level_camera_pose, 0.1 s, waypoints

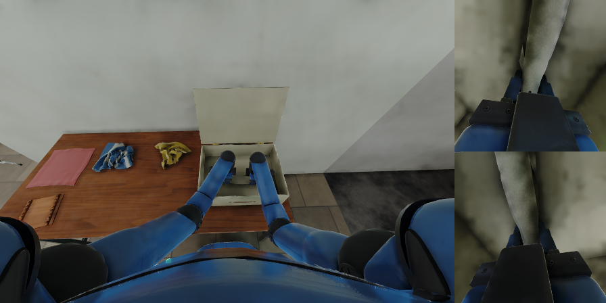R 147 830 403, 0 100 0, 5 0 100, 36. L 2 831 412, 0 100 0, -6 0 -100, 36. Base. Camera 858, 0 80 60, 100 0 0
R537707351500600500505500600036 L500708353500600500494500400036 B500500500

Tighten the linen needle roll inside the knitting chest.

R537707354500600500505500600036 L500708356500600500495500400036
